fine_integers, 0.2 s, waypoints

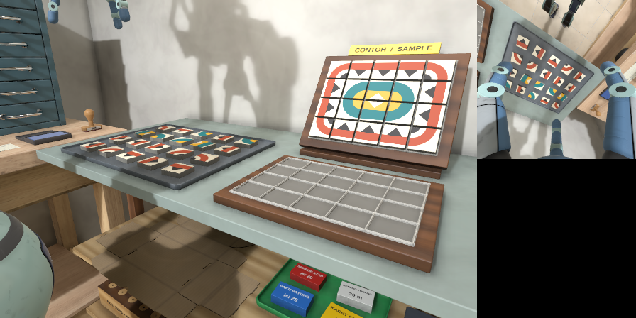R 321 127 315, 0 0 -100, 0 100 0, 142, tips 0 -82 147, 71 41 147, -71 41 147. Base. Camera -68 -480 229, 78 54 -31, 56 -83 -1
32143,12662,31513,1,31415,0,14210,0,-8181,14668,7072,4076,14674,-7074,4076,14674,0,0,0

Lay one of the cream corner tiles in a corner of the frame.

32182,12754,31313,3,31417,2,13415,0,-6981,14668,6072,3476,14674,-6074,3476,14674,11,0,0
